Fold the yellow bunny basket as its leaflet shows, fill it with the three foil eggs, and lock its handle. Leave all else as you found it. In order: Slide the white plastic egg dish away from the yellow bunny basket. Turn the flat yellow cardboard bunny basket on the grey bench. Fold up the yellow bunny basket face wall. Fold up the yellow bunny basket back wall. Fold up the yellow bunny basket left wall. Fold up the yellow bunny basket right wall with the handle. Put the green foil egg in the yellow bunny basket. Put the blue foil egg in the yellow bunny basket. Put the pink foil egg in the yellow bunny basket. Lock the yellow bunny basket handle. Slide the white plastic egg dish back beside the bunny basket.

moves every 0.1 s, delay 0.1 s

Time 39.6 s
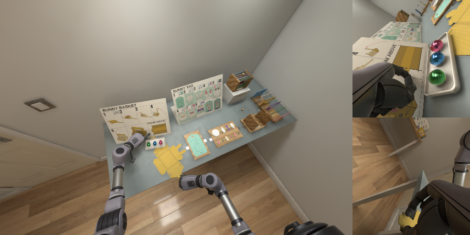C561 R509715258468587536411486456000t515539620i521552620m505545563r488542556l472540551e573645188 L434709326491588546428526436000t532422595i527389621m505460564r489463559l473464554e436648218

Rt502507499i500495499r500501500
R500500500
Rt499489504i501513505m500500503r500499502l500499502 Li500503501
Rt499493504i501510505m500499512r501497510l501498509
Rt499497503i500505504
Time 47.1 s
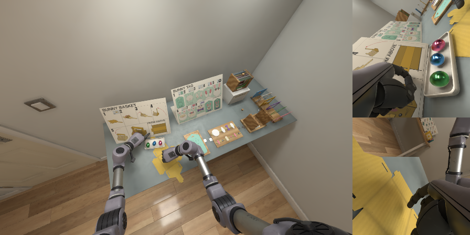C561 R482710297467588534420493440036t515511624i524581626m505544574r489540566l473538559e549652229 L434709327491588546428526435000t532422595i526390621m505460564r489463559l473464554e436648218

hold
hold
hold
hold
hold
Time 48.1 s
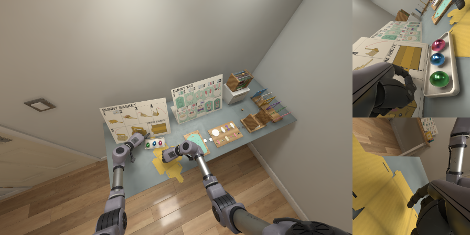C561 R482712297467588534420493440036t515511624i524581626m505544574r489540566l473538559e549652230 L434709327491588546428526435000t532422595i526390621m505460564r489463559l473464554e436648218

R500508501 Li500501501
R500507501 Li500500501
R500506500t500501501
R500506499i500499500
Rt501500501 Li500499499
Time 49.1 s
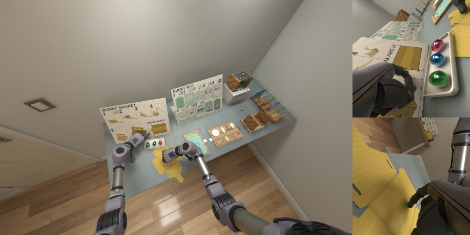C561 R481714297467588534420493440036t513511624i524581625m505544574r489540566l473538559e549652230 L434709327491588546428526435000t532422595i526390621m505460564r489463559l473464554e436648218

Rt504501501
R501506498
R502506496
R505506493t505501500i500498500 Li500501501
R509506488t504500500
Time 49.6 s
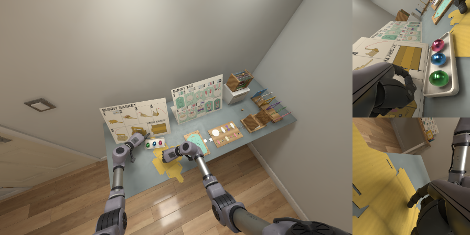C561 R482714297467588535420493440036t513512625i524581626m505544574r489540566l473538559e550652229 L434709327491588546428526435000t532422595i526390621m505460564r489463559l473464554e436648218

R512506484499499499500t502505500i499494500m500500499r500500499l500500499 Li500501501
R512506482t502510499i499490499m500500497r500500497l500500497
R512506482t502507500i500494500
R513506482t502502500i500499500m500500497r500500497l500500498
R513506483t501499500i500503500m500500497r500500497l500500498
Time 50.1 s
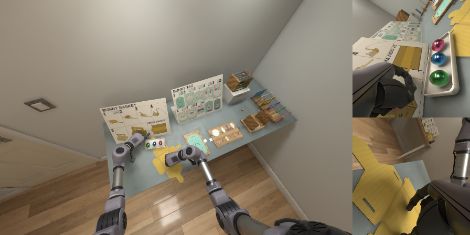C561 R487714290466588534420493440026t514518624i523573625m505544571r489540563l473538557e554653222 L434709327491588546428526436000t532422595i526390622m505460564r489463559l473464554e436648218

R513506483t501502500i500499500m500500497r500501498l500501498
R513506482t501501500l500500499 Li500500499
R513506482i500499501m500500501r500500501l500500501
R513506482t502500500r500500502
R513506482i500502501m500500502l500500502 L501501499i500501500
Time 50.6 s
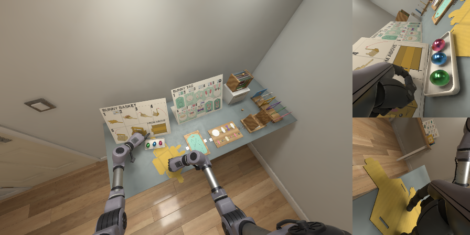C561 R492714282466588534420493440025t514518624i523572625m505544570r489540562l473538556e558653214 L434709327491588546428526436000t532422595i526390621m505460564r489463559l473464554e436648218

R513506482i500504500m500500502r500500502 Li500500501
R514506481t501502500i500500501 Li500500501
R512506483t501495500i501507500 Li500502501
R509506487m500500501r500500501l500500501 Li500501501
R507506490i501507500
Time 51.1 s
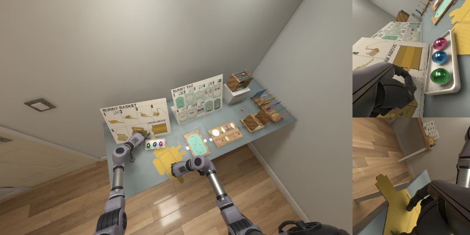C561 R497714276466588534420492440027t514517624i523574625m505544572r489540564l473538557e562652208 L434709327491588546428526436000t532422595i527389621m505460564r489463559l473464554e436648218

Rt501498500i500504501m500500503r500500502l500499502
Rt501494500i500507501
Ri501508501 Li500502500
Rt502492501i501509501
Rt502491501i501510501 Li500501500
Rt502490501i501511501 Li500501500
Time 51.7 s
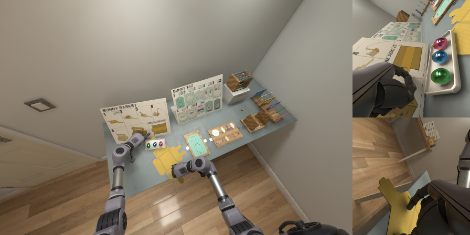C561 R498714275466588534420493440028t514517624i523576625m505544575r489540566l473537559e563652207 L434709327491588546428526436000t532422595i526390621m505460564r489463559l473464554e436648218

R502506496t502489501i501512501
Rt502488501i501513501
Rt502487500i501514500
Rt502486500i501515500 Li500502501
Rt502484500i502516500
Rt502484500i501513500
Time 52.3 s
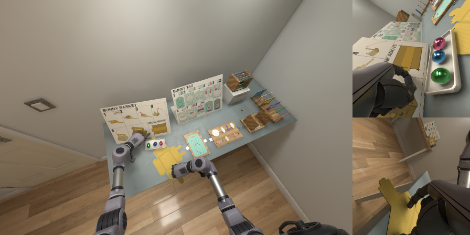C561 R498714274466588534421493440033t514516624i524583626m505544575r489540566l473537559e563652207 L434709327491588546428526436000t532422595i527389621m505460564r489463559l473464554e436648218

Rt503485500i501507500
Ri500503500
Rt504486500i500501500
Ri500499500
Ri500498500
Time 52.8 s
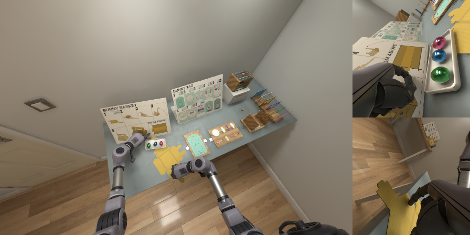C561 R498714274466588534421492439040t514511625i524587626m505544575r489540566l473537559e563651207 L434709327491588546428526435000t532422595i526390621m505460564r489463559l473464554e436648218

Rt504488499i500498500 L499500502
Ri500497500 L498500503
Rt505490499i500497500 L497499505
Rt505492499i500497500 L497499506
Rt504494499i500497500 L496499506
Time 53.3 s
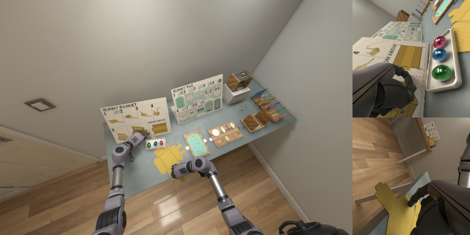C561 R498714274466588534421493440042t515507624i524584626m505544575r489540566l473537559e563652207 L433708328491588546428526436000t532422595i526390621m505460564r489463559l473464554e435647220

Rt504496500 L495499507
Rt504497500i500496500 L495498508i500502501
Rt503499500 L496499507
Rt503499500 L496499506
Rt503500500i500496500 L497499505i500503501
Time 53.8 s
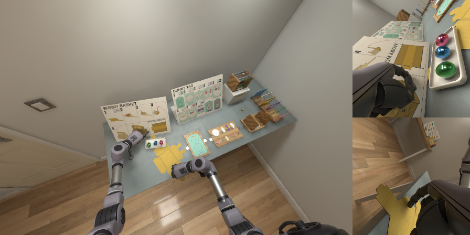C561 R498714274466588534420493440041t516507624i524582625m505544575r489540566l473537559e563652207 L431708330491588546428526436000t532422595i526390621m505460564r489463559l473464554e434646222

Rt502501501
Rt502502501
Rt502503501 Li500502500
Rt502503500
Rt502504500i500496500
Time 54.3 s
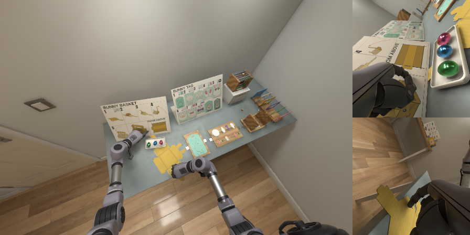C561 R498714274466588534420493440040t515508624i524582625m505544575r489540566l473537559e563651207 L431707331491588546428526436000t532422595i526390621m505460564r489463559l473464554e434645223

Rt502505500
Rt502506500i499495500 Li500503501
Rt502506500 Li500502501
Rt502507500
hold
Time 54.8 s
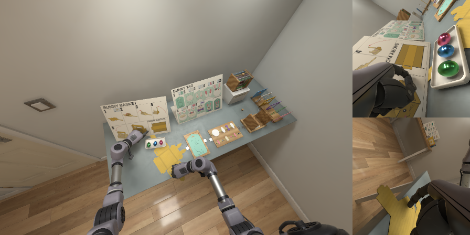C561 R498714274466588534420493440039t515509624i524582625m505544575r489540566l473537559e563651207 L431707331491588546428526436000t532422595i526390621m505460564r489463559l473464554e434645223

Rt502508500i499494501 Li500502501
Rt502509500
hold
Rt502510500 Li500501501
Rt502510499
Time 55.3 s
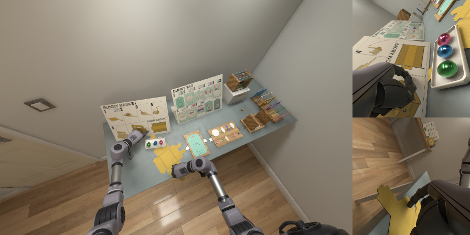C561 R498713274466588534420492440039t515509624i524582626m505544575r489540566l473537559e563652207 L431707331491588546428526436000t532422595i526391622m505460564r489463559l473464554e434645223

Rt502511499i500493499
hold
Ri499492499 Li500500499
hold
Rt501511499
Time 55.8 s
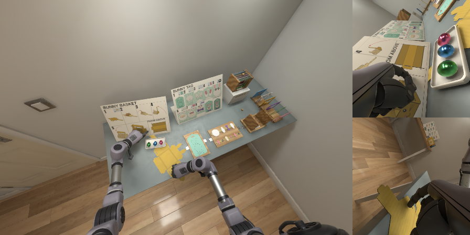C561 R498714274466588534420492440038t515510624i524583626m505544575r489540566l473537559e563652207 L431707331491588546428526436000t532422595i526390621m505460564r489463559l473464554e434645223

Rt501512499i499491499 Li500501501
Li500502501
Ri499491499 Li500501501
Rt502513499i499491499
hold
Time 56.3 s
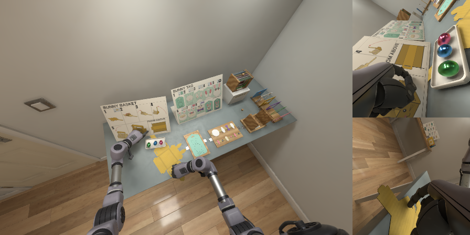C561 R498714274466588534420492440038t515510624i524582625m505544575r489540566l473537559e563652207 L431707331491588546428526436000t532422595i526390622m505460564r489463559l473464554e434645223

hold
R501500498t502514499 L500498496
R501495498i499491500 L500494491
R500488498t501506500i500498501 L499489485i500499500
R499485499t499494501i500506501 L497483484
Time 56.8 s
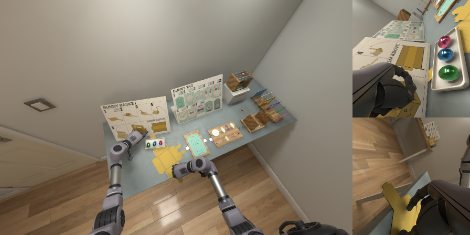C561 R499711274467588534421493440021t516523623i523573625m505544575r489540566l473537559e563651206 L431704327490588546428526435000t532422595i526391622m505460564r489463559l473464554e433647218

R500491500t499490501i501507500 L493481484i500499499
R500497501 L488483486
Rt499495500i500503500 L490489491
L493495495
hold
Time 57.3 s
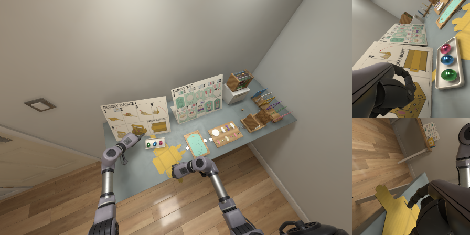C561 R498708274467588534421493440035t515513624i524581626m505544575r489540566l473537559e564651205 L426697321490588546428526435000t532422595i526390621m505460564r489463559l473464554e429648210

hold
hold
Rt505502501i500504500
Rt530517499i502519498m500502516r500499507l500500501 L500500500
Rt550541486i504540489m500526544r500508534l500500514
Rt548561468i505546481m500578544r497550553l496525541
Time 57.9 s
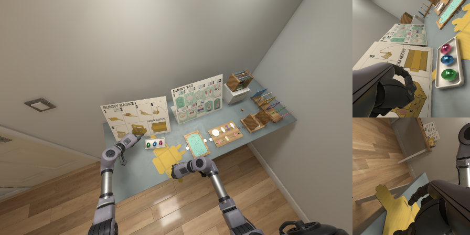C561 R498709274467588534421493440031t546528623i526602623m505547596r489539578l473536563e563651205 L426697321491588546428526435000t532422595i526390621m505460564r489463559l473464554e429648210

Rt518569456i504539476m500599514r492594531l486568536
Rt487555463i503522482m500581482r491593495l483583507
Rt482530480i501510490
Rt491508496i500502498m500510490
Rt497496506i499495506m500476516r501495505l499503497
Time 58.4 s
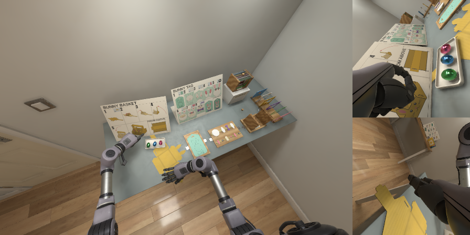C561 R498709274467588534421493440030t558602576i530642599m505652604r480642599l456621587e563651205 L426697321491588546428526435000t532422595i526390621m505460564r489463559l473464554e429648210

Rt493489513i498481516m500419518r505452522l504482512
Rt484483515i497476518m500394478r509406501l513438513
Rt478484512m500421441r507408453l517419480
Rt482488506i499491505r504447442l512441456
Rt492494502i499492504l504477460
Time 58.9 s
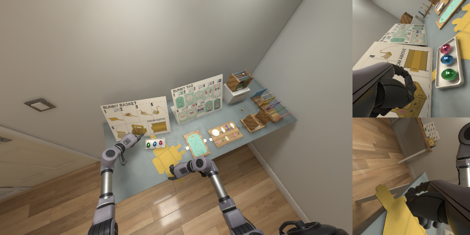C561 R499709274467588534421493440000t536583594i527617618m505539570r489536573l473538575e564651205 L426697321491588546428526435000t532422595i526390621m505460564r489463559l473464554e429648210

Rt497495501m500501493
Rt498497500r500501494l500500495
Ri500498501l500501496 Lt500502502i500500501m500500501
Rr500501497 Lt499516516i500501501m500502511r500502505l500501501
Lt494542529i500503502m500490540r501501526l501504515
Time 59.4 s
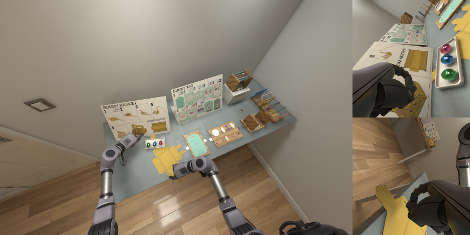C561 R499709274467588534421493440000t532578594i526610621m505540564r489537559l473536556e564651205 L426697321491588546428526435000t532423596i527389621m505460565r489463559l473464554e429648210

Rl500500499 Lt489567528i499505503m500459556r499479555l499493541
Lt486566515i499505503m500435546r496444556l492459552
Lt488549500i500503501m500445520r495432534l486432531
Lt493528495l489446508
Lm500490499r498480498l495475496
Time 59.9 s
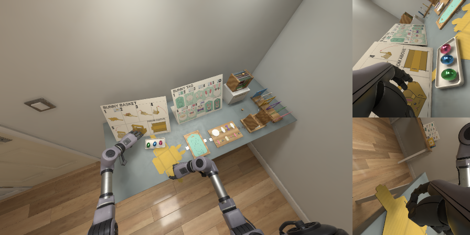C561 R498709274467588534421493440000t532578594i526610621m505540564r489537559l473536554e563651205 L426697321491588546428526435095t516507624i526395624m505398626r485401624l462407607e429648210

Li500499500r499493498l498491496
Lt499502500
hold
hold
hold
R504494508 L503500498
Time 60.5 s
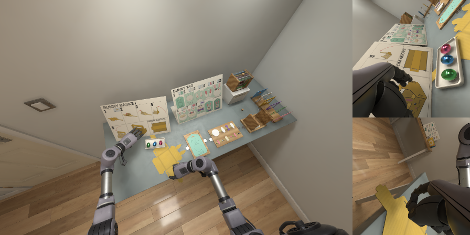C561 R498709274467588534421493440000t532578594i526610621m505540564r489537559l473536554e563651205 L426697321491588546428526435096t515513623i526394624m505394625r484394622l460398603e429648210

R507487517 L507501495
R510479527500502501500 L513502493500502500500
R510475534499504502500 L517503491500504501500
R507473537498506503500 L519502491500507502500
R503473539498508504500 L521503491500509502500
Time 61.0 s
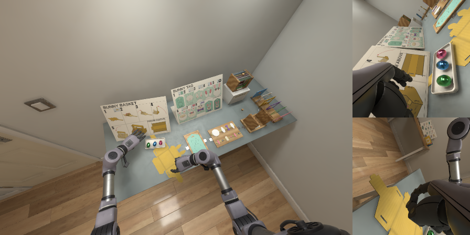C561 R503699287467588534418491443000t532578594i526610621m505540564r489537559l473536554e569652218 L432698317491588546425525439096t515512623i526394624m505394625r484394622l460398603e433650206

R497476537498509504500 L521503491500510502500
R493476537498510504500 L522503490500511503500
R489477536498511505500 L523503491500512503500
R486480534499511505500 L524504492500513503500
R482480535498512505500 L525504491500514503500
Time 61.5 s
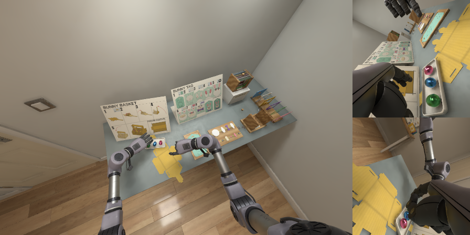C561 R500685307466587537410482460000t532578594i526610621m505540564r489537559l473536554e567652233 L445700312496588548413520455096t515512623i526394624m505394625r484394622l460398603e438651205

R480481534498512506500 L525503491500514503500
R476481534498512506500 L524504491500514503500
R474484531498512505500 L524504491500513503500
R472484532498512505500 L524505491499513503500
R470485531498512506500 L524505490499514503500
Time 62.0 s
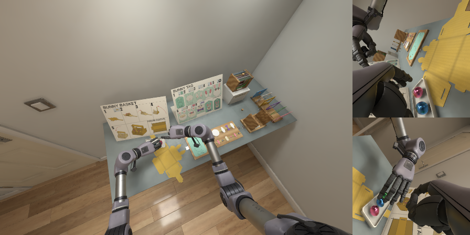C561 R487675326466585540406471482000t532578594i526610621m505540564r489537559l473536554e555650244 L459702307503587548403514480096t515512623i526394624m505394625r484394622l460398603e445652206

R469486530498512506500 L523505490500513503500
R467487528498511505500 L522505489500512503500
R466488527499510504500 L521506488500511503500
R465488528499510504500 L520506487500511502500
R466489526499508504500 L518506486499509502500
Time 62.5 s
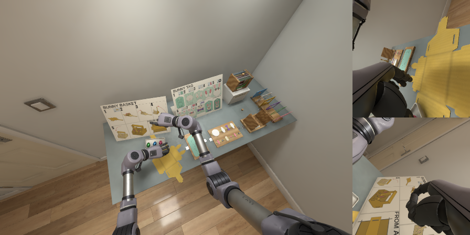C561 R469668343466584544408461503000t532578594i526610621m505540564r489537559l473536554e540644255 L471705301508588547400508503096t515512623i526394624m505394625r484394622l460398603e452652205

R465490526499507503500 L517507485500507502500
R465490525499505502500 L516507484500505501500
R468491522500503501500 L514507484499503500500
R475493518 L510506487500502500500
R483496512 L506504491
